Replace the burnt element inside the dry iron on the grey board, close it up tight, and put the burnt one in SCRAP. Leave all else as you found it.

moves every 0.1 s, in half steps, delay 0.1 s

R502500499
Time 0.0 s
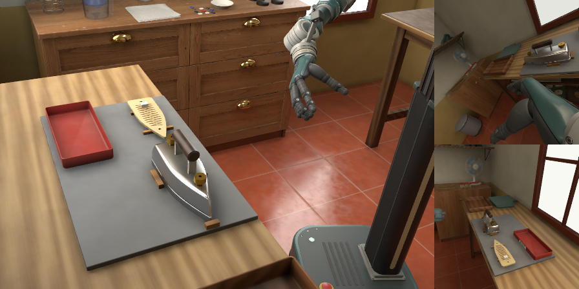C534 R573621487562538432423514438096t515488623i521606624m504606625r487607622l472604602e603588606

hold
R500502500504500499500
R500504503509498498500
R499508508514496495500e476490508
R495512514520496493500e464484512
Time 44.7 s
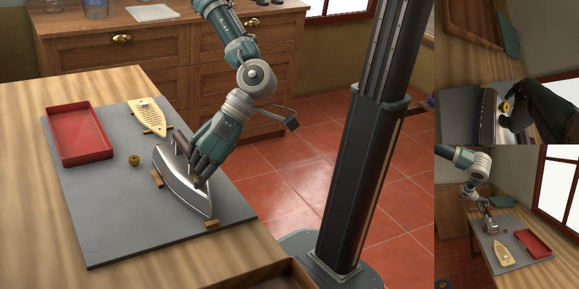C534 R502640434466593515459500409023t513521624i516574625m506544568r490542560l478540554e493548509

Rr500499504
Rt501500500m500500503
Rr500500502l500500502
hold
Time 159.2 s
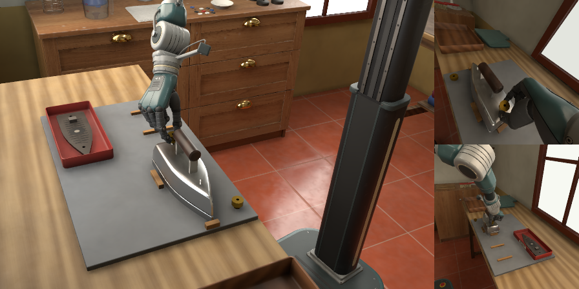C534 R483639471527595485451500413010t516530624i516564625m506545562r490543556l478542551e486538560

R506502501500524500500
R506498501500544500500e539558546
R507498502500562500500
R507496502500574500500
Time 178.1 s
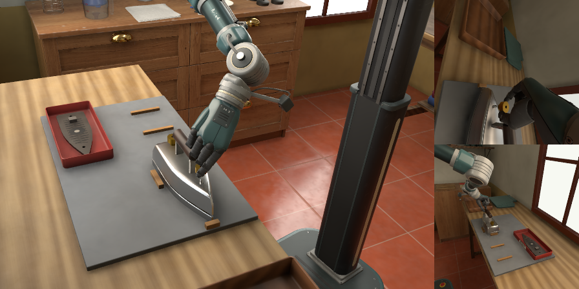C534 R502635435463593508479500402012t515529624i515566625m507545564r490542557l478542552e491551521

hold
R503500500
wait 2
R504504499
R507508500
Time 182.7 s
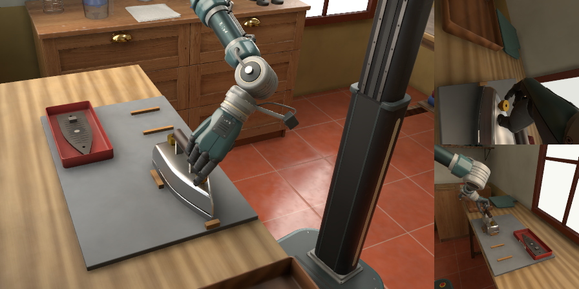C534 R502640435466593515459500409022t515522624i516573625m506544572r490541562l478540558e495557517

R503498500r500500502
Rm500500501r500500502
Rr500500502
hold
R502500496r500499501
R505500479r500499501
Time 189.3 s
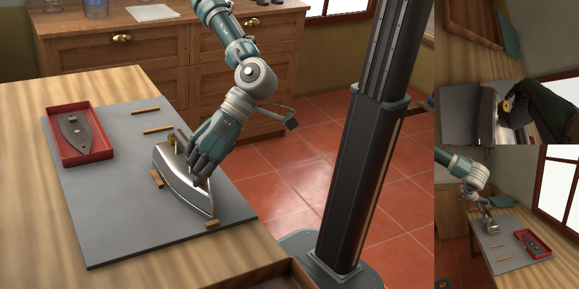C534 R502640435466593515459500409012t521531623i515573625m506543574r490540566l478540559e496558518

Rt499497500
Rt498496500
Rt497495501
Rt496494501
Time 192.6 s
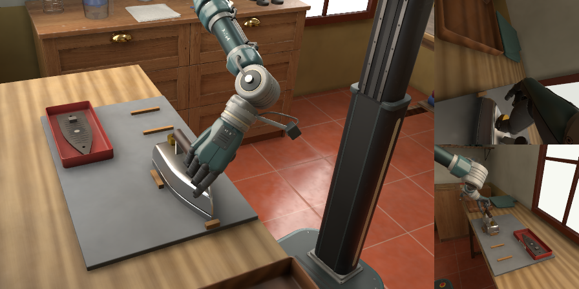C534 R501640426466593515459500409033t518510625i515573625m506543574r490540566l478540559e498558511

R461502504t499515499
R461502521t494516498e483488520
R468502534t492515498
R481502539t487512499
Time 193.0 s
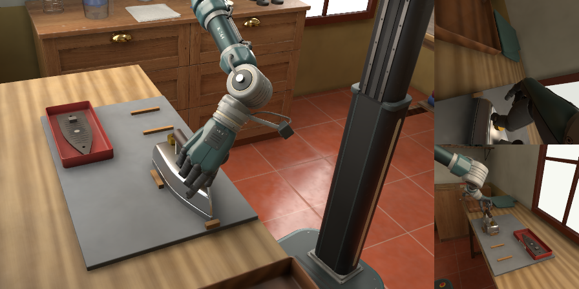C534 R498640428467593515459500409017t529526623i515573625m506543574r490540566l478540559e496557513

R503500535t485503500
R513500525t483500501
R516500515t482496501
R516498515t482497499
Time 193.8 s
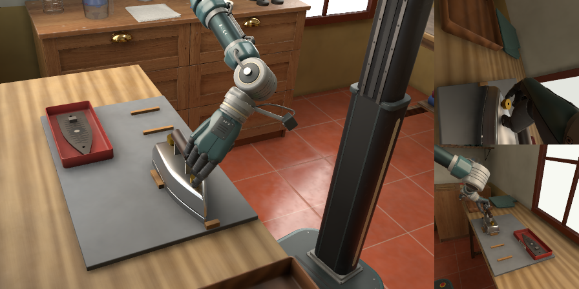C534 R502640435466593515459500409021t508524623i515576626m506543574r490540566l478540559e496558518

Rt505498501i501495500
Ri501495499
Rt501500500i501494499
Ri500494499
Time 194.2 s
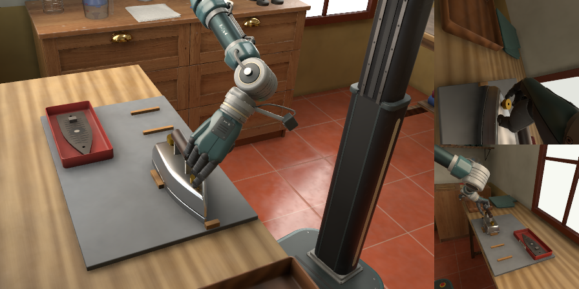C534 R502640435466593515459500409023t515521624i515575626m506543574r490540566l478540559e496558518

Ri500493499
hold
Ri501493499
R499500498i501492499
R488500494e497492492
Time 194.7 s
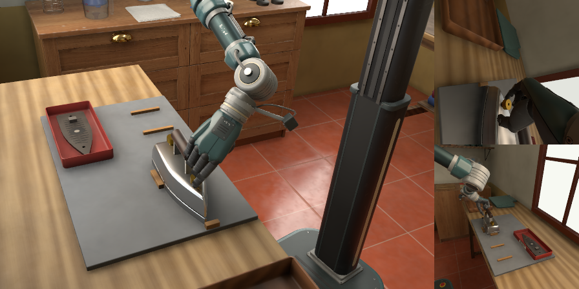C534 R502641435466593515459500409022t515522624i515574625m506543574r490540566l478540559e496558518

R486498491t500505500i500499500
R491498494t500510500i500502500
Rt500511500
Rt500510500i500502500
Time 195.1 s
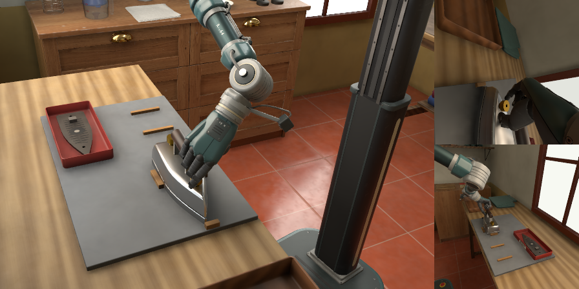C534 R499641434466593515459500409014t515530624i515573625m506543574r490540566l478540559e495557517

Rt501504499i501491499m500500499
Rt502515494i502478495m500500497r500500498l501500498
Rt503527487i504468488m500500497r500500497
Rt504530485i505469487m500500497l501500497
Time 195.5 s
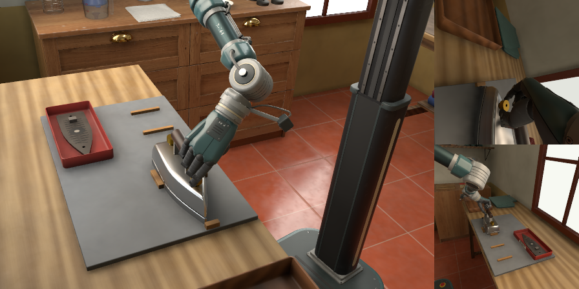C534 R499641434466593515459500409007t515533623i515566624m506543572r490540564l479540558e495557517

Rt504532485i506469487m500500497r500500497
Rm500500497r500500497l500500498
Rm500500497r500500497l500500498
Rm500500497r500500497l500501498
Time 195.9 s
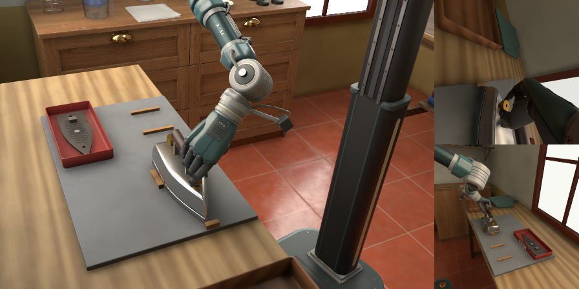C534 R499641434466593515459500409007t516533623i515566624m506543568r490540561l479540555e495557517

R502498499500506500500
R503498498500514500500t503532485m500500497r500501497l500501498
R503500498500520500500
R502500499500522500500
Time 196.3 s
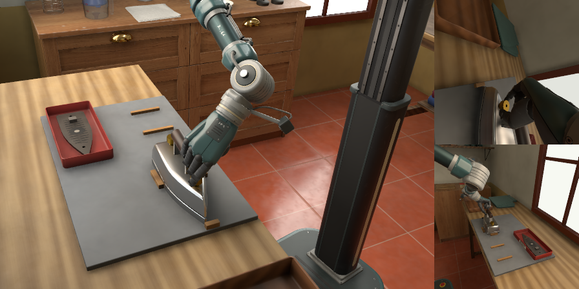C534 R499641434467593518452500412007t515533623i515566624m506543564r491541557l479541553e497559516

R502498499500524500500m500501499r499501499l500501498
R502498499501524502500
R502498499501518502500
Ri506469486m500501499r500502499
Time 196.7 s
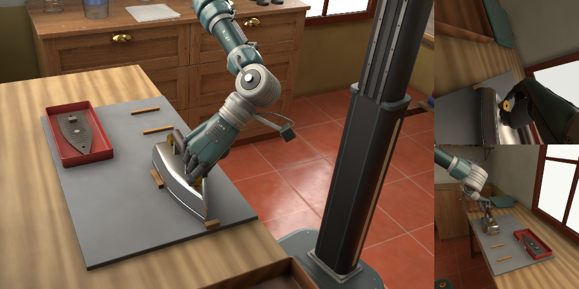C534 R499641434470593522439500420007t515533623i515566624m506544563r490541557l478542551e499561514

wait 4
R502498499
hold
hold
hold
R502496499500510500500t503530486i506469487
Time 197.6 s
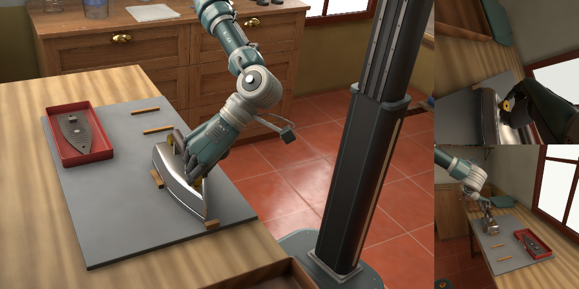C534 R499641434470593523438500421008t515533623i515566624m506545563r490543556l478542551e499561513

R502496499500520500500t503529487i506471488e510502483
R502498499500524500500
R502498499500524500500t502528488i505472489
R502498499500526500500
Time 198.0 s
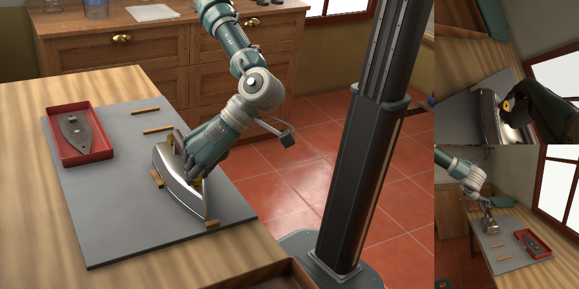C534 R499641433474593527428500430008t515533623i515566624m506545563r490543556l478542551e502562510

R502498499500524500500
R503498498500514500500t502528488i502473489
Rt503528488
hold
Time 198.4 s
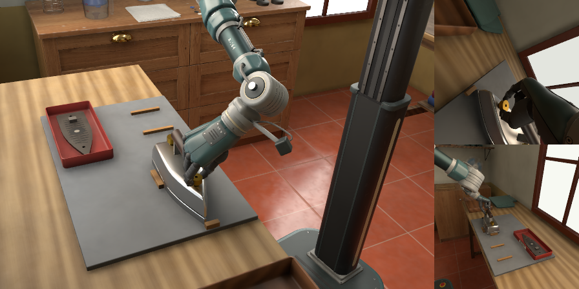C534 R499640433478593529420500440008t514533624i517565625m506545563r490543556l478542551e504564508

hold
hold
R503498500501510502500
R502498499501520502500
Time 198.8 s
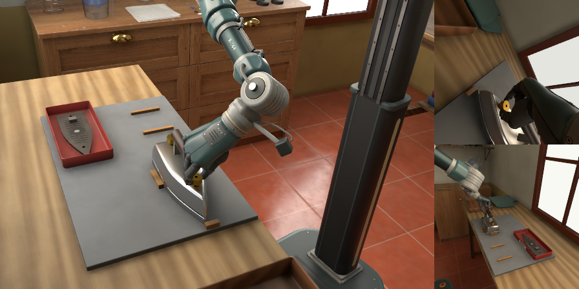C534 R499640433478593530420500441008t515533624i516565625m506545563r490543556l478542551e505564507

R502498499500524500500
R502498499500524500500
R502498499500524500500
R502498499500522500500e513500478
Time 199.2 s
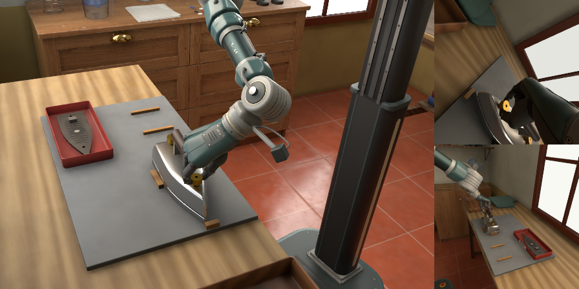C534 R499640433483593533411500455008t515533624i516565625m506545563r490543556l478542551e508566503

R503498500500516500500
hold
R503498500
hold
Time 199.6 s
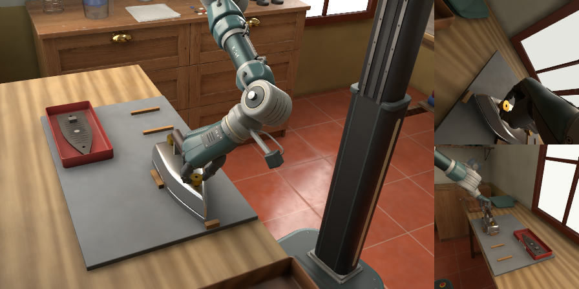C534 R499640433486593534407500464008t515533624i516565625m506545563r490543556l478542551e509566502

hold
R501498502500508500500
R500498500500518500500
R500498500500524500500
R500498500500526500500
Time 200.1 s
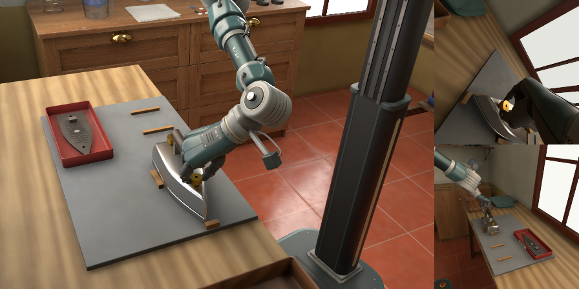C534 R499640433488593535405500469008t515533624i516565625m506545563r490543556l478542551e510566501

R500498500500524500500
R500498500501522502500
R501498502501514502500
R503498500500506500500
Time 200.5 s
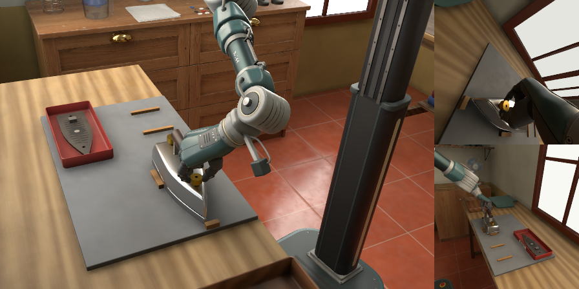C534 R499640433495593537401499487008t515533624i516565625m506545563r490543556l478542551e514567496

hold
hold
Rt502522492i503478492
R501498502t501509498i501491498
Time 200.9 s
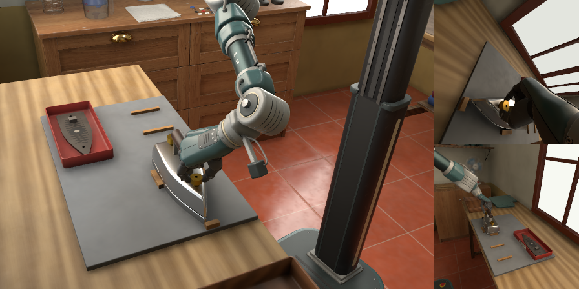C534 R499640433495593537401500488008t515533624i516565625m506545563r490543556l478542551e514567496

Rt500499500i501500500
Rt500499500i501501500
Rt500499500i500502500
Rt500499500i500502500
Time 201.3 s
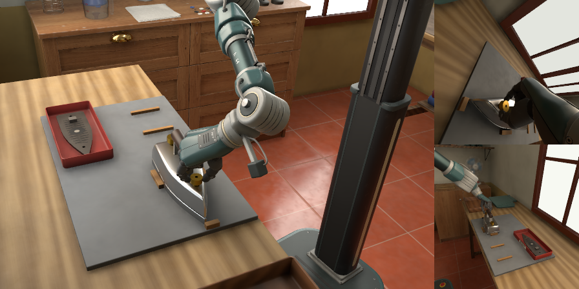C534 R499640433495593537401500488012t515530624i516568625m506545563r490543556l478542551e514567497

Rt500498500i500502500
Rt500498499
Ri500499500m500500501
Rt500496500m500499505r500499502l500499501
R503498500500498500500t500494501i499502500m500499506r500498506l501498505
R506498501500484500500t500494501i499504500m500500506r500498505l500498504
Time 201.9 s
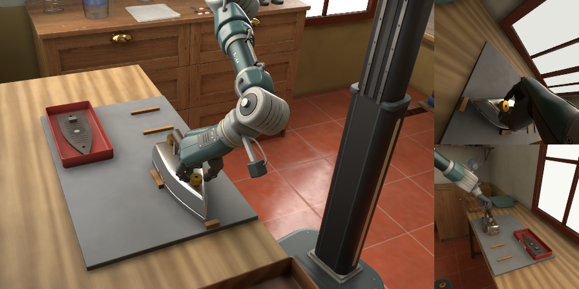C534 R499640433495593537401500488017t515525624i516569625m506544567r490542558l478541552e514567497

R506498501500464500500m500500506r500497504l501499506
R506498501500436500500m500500502r500498503l500499504e455484543
R505498504500412500500m500500502r500499503l501499504
R508498507500400500500m500500502l500500502
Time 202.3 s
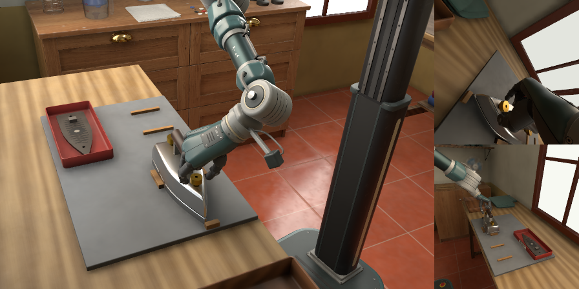C534 R499640433480593532414500448022t515521624i515572625m506544571r490539563l479539559e506564505

R509500508500400500500r500501502e438460571
R506498505498420501500m500500502e450460554
R504498502499446498500e467470536
R504500499499472498500
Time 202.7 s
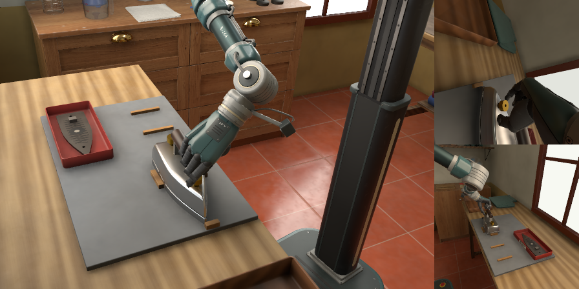C534 R499640434466593517453499412022t515521624i515573625m506544574r490540565l478539560e497559515

Rr500500501
R503498500500498500500
hold
hold
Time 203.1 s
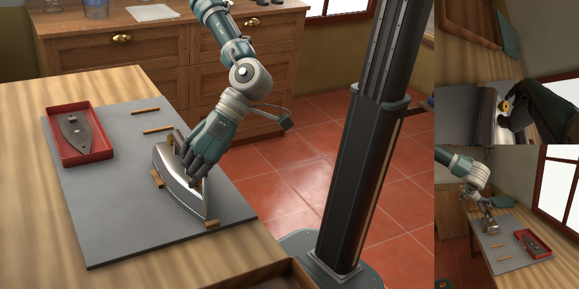C534 R499640434466593515460500408022t515521624i515573625m506544574r490540566l478539560e495557517

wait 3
R502502499
hold
R503500498
hold
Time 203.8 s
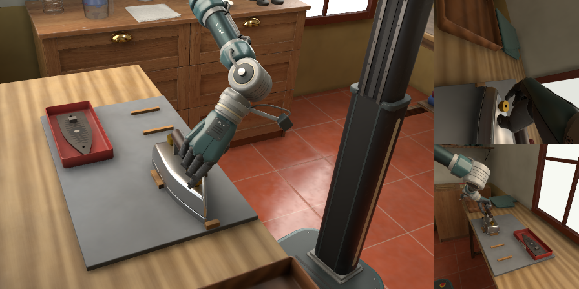C534 R499640434466593515460500408022t515521624i515573625m506544574r490540566l478539560e495557517

hold
R503500500500502500500
R502500499500504500500t500503500i500498500
Rt500508500i500493500
Rt500512500i500489500
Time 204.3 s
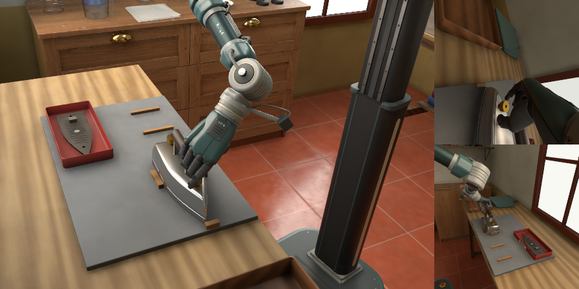C534 R499640433466593515459500409020t515523624i515572625m506544574r490540566l478539560e496557517

R503500500t500511500i501489500
Rt500502499i500496499
Rt502515494i503485494m500500498r500501498l500500498
Rt503529487i505472487m500500497r500500497l501500497
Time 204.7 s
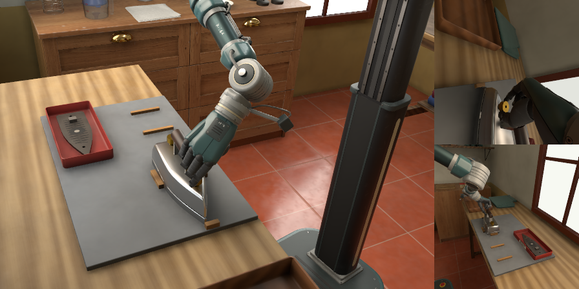C534 R499640433466593515459500409010t515529625i515565626m506544574r490540566l478539560e495557517

Rt505536483i507466483m500500497r500500497
Rt504535484m500500497r500500497l501501497
Rm500500497r500500497
Rm500500497r500500497l500500498
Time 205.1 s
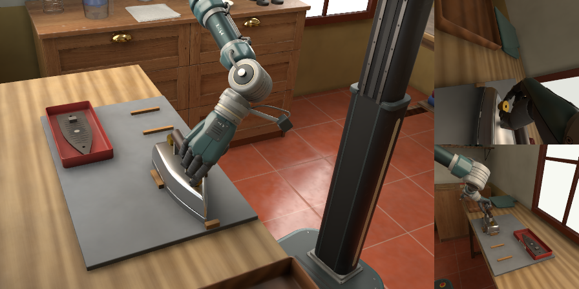C534 R499641433466593515459500409008t514531624i515563624m507544570r490540562l479540556e496557517

Rt506535483m500500497r500500497l500500498
hold
R503498500500508500500m500500497r500501497l500501498
R502498499501518502500
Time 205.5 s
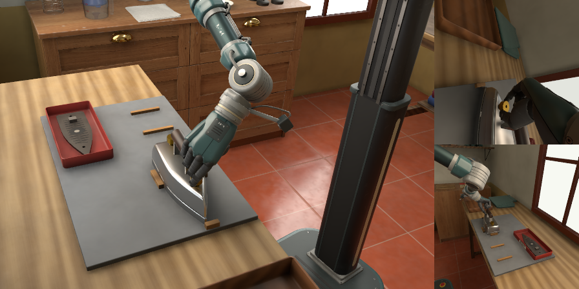C534 R499641433467593516457500410008t514532624i515564624m507544566r490540559l479540553e496558517

R503498498501524502500m500500497l500501498
R502498499500524500500m500501498r499501499
R502498499500522500500
R502498499500520500500
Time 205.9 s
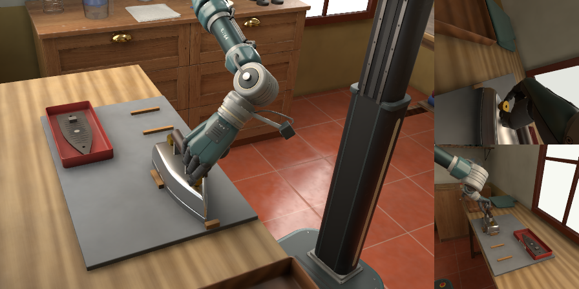C534 R499641433470593521443500418008t514532624i515564624m507545563r490541557l478541551e499560514

R503498500501514502500r500501499e507502485
R503498500
hold
R503498500
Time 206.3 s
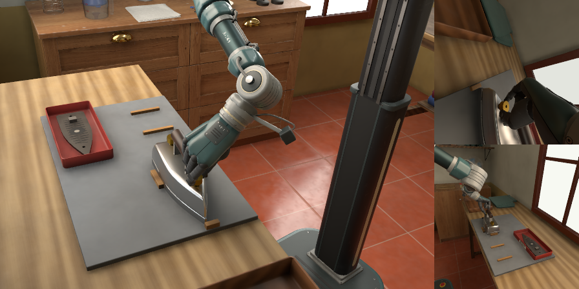C534 R499641433471593523438500422008t515532624i515564624m507545563r490542556l478541551e499561512

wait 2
R502498499500510500500t506533485i506469485r500501500
R502498499500520500500t506531486i506470486
R502498499500524500500t505530487i505471488
R503498498500524500500i505472488
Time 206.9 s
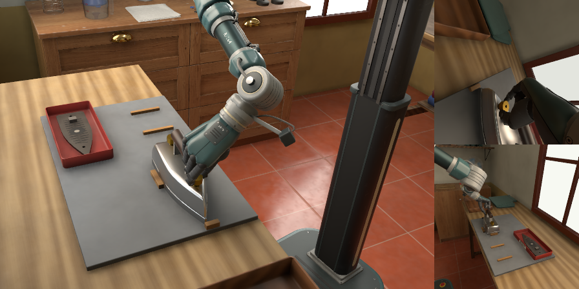C534 R499640433472593525433500426008t515531624i515564624m507545563r490543556l478541551e501562511

R503498498498524501500t504529488
R503500498500522500500
R502500499500514500500t504528488
Rt505528488i505472488
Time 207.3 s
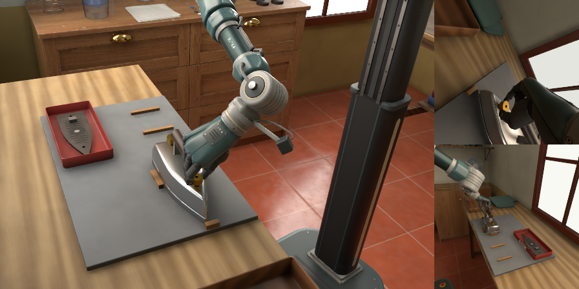C534 R499641433478593530420500439008t515531624i516564625m507545563r490543556l478541551e504564508

R503498500
Ri505473489
R503498500501502502500
R502498499501510502500
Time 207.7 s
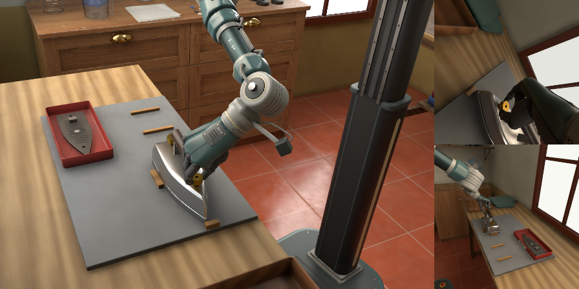C534 R499640433478593530420500440008t515532624i515564625m507545563r490543556l478541551e504564507

R502498499500520500500
R502498499500524500500e513502478
R502500499500524500500
R502498499500524500500t504527489
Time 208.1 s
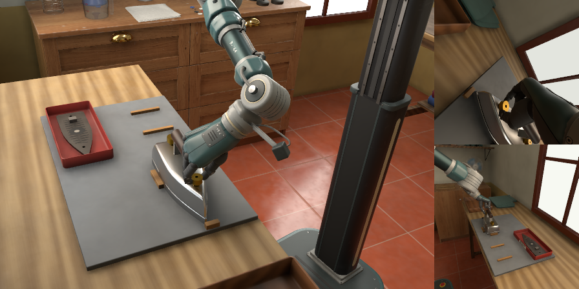C534 R499640433482593533413500451008t516532624i515564625m507545563r490543556l478541551e507565504

R502498499500522500500
R503500498501514502500
hold
R503498500500502500500
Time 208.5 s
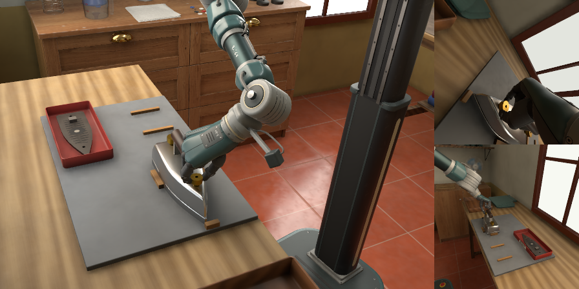C534 R499640433486593535407500463008t515532624i515564625m507545563r490543556l478541551e509566502

hold
hold
R502498499500510500500
R502498499500518500500
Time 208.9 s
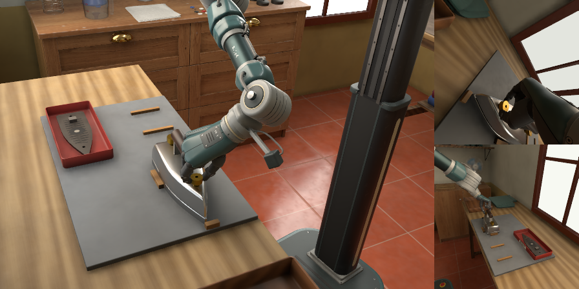C534 R499640433487593535407500464008t516532624i515564625m507545563r490543556l478541551e510566501

R502500499500524500500
R502500499500524500500
R502498499501524502500
R502498499501522502500
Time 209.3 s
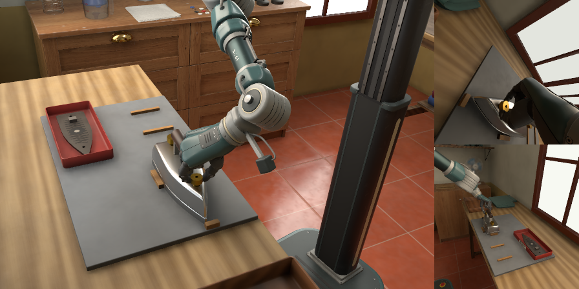C534 R499640433493593537402500480008t516532624i515564625m507545563r490543556l478541551e513567498

R502498499500514500500
hold
hold
Rt503521492i503479492
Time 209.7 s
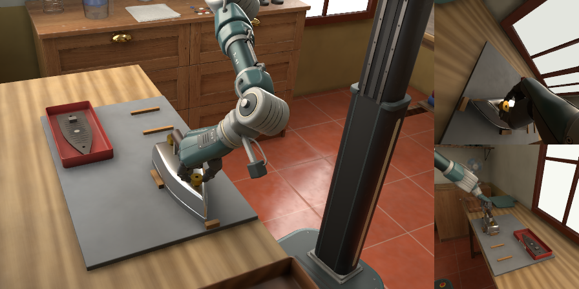C534 R499640433496593537401500488008t515531624i516564625m507545563r490543556l478541551e514567496

Rt501507498i501493498
Rt500499500i500501500
Rt500499500
Rt500499500i500501500
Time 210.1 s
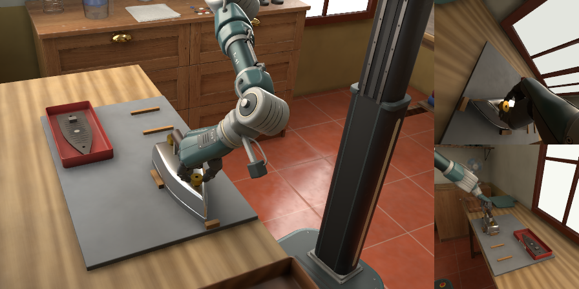C534 R499640433496593537401500488011t515530624i515566625m507545563r490543556l478541551e514567496

Rt500498500i500502500
Rt500497500i500503500
hold
Rt500497500i500501500m500499504r500499502l500500502
Ri500499500m500500506r500498506l500499503
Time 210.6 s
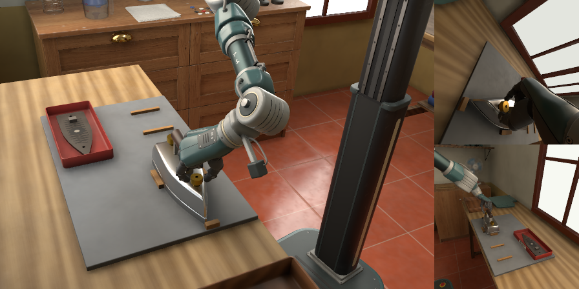C534 R499640433496593537401500488016t515527624i515569625m507545563r490543556l478541551e514567496

Rt500495500i500502500m500500506r500499505l501498506
R504500502500486500500i500503500m499500506r500499502
R506498501500470500500m500499504r500500502l500500503e477492519
R505498504498448501500m500499504r500500502l500500502
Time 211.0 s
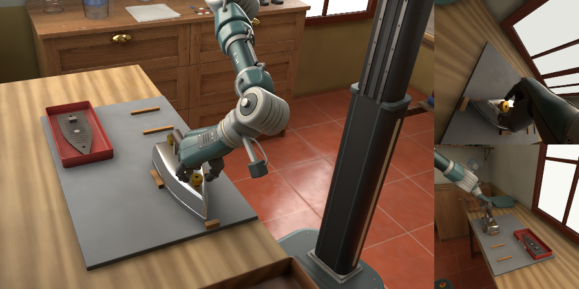C534 R499640433493593537402500482021t515522624i515572625m506544571r490541561l479539557e512567498

R505498504498432501500m500500502r500500503l500500502
R506500505500418500500e445476557
R508498504500412500500m500500501r500500502e444466559
R506498505500414500500e447464559
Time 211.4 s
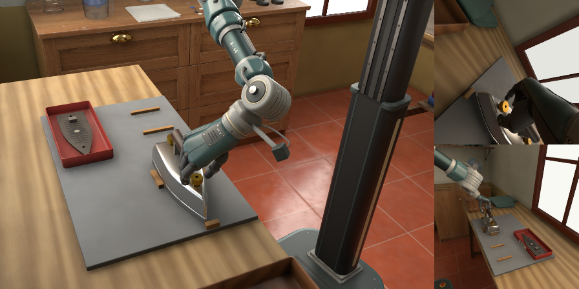C534 R499640433476593529423500436022t515521624i515572625m506544574r490541564l479539559e502562510

R506500505500424500500r500499501e455466553
R504500502499444498500r500499501e468472538
R503498500499462498500
R503498500500482500500
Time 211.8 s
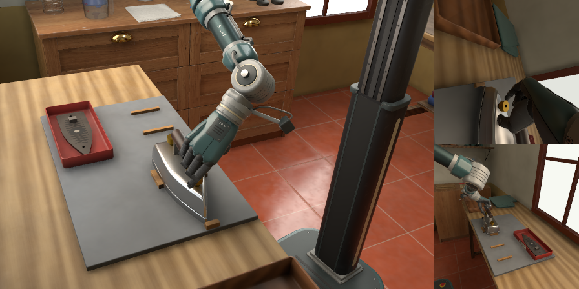C534 R499640434465593514462500408022t515521624i515572625m507543574r490540566l479539559e495556518

R503500500500494500500
hold
hold
R502498499
